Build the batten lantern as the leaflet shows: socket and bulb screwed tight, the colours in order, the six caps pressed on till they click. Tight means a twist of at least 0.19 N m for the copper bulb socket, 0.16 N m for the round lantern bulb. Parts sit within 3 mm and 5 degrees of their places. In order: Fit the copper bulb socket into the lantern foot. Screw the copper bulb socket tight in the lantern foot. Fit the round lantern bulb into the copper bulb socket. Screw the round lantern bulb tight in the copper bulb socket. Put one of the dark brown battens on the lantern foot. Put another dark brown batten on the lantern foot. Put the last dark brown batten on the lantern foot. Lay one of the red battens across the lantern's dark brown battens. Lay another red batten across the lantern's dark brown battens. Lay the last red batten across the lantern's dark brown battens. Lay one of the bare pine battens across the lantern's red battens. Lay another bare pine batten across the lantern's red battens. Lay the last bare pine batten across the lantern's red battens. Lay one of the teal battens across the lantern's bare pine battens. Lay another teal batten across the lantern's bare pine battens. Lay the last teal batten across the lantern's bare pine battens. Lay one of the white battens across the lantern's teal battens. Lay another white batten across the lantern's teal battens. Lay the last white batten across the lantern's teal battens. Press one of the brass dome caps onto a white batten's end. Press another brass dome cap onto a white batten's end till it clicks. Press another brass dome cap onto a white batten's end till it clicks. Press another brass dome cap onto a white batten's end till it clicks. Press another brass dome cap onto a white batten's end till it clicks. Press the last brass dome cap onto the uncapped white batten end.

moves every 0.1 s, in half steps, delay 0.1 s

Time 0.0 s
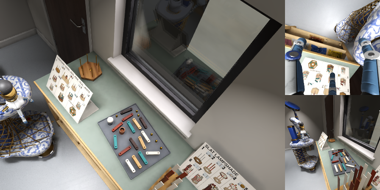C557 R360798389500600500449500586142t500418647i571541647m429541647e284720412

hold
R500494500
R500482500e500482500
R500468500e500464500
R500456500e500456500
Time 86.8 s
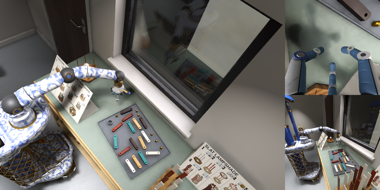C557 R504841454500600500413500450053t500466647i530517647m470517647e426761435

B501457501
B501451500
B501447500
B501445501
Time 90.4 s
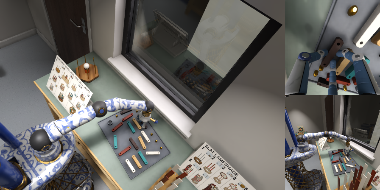C557 R554851406500600500413500451024t500478646i515510645m484511645e477768386

R500498500
R500496500
R500490500t500505498i499496499m501496499
R498476499500496500500
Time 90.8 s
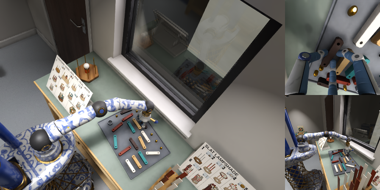C557 R554851406500600500413500451024t500478646i516511645m484511645e477767386

R498464501500490500500
R492450508500474500500
R485444517500452500500
R479456523498430499500i500495499m500496499
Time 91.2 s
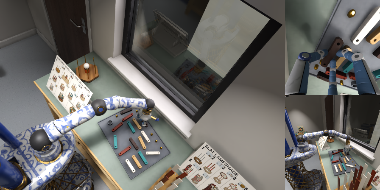C557 R553843407500600500418500443024t500478646i516510645m484510645e476762387

R477472525498414499500
R474482528500408500500
R473484530500408500500
R474484528500408500500
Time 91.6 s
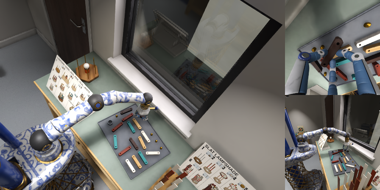C557 R548836413500600500466500406024t500478646i516509645m484510645e472754389

R474486528500408500500
R474486528500408500500i500496499m499496499
R472486528500406500500
R473484530500406500500
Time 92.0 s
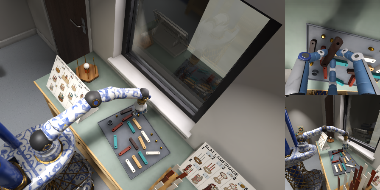C557 R542833419500600500536500407024t500478646i516509645m484510645e468749391

R473486530500408500500e485486509
R474486528500408500500
R474486528500408500500
R474486528500408500500
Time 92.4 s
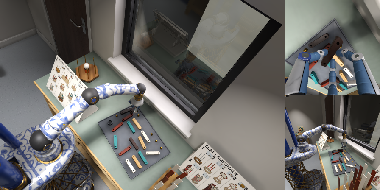C557 R536830426500600500588500453024t500478646i516509645m484510645e465745392

R474486528500406500500
R474484528500406500500
R474486528500408500500
R474486528500408500500
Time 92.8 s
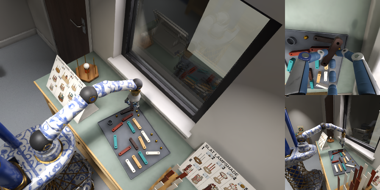C557 R531827432500600500597500523024t500478646i516509645m484510645e463741392

R474486528500408500500
R474486528500408500500
R473486530500408500500
R474486528500408500500
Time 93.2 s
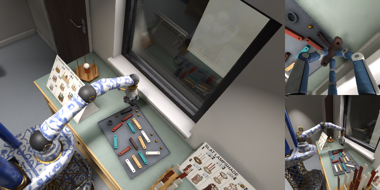C557 R525824439500600500559500581024t500478646i516509645m483510645e462739392

R474486528498408499500
R474486528500406500500
R474486528500406500500
R476486529500408500500
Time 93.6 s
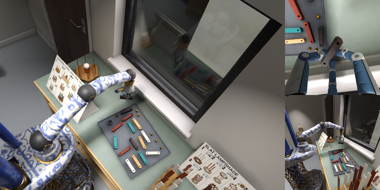C557 R519821446500600500491500600024t500478646i516509645m483510645e461738392

R474486528500408500500
R474488528500408500500
R474486528500408500500
R474486528500408500500
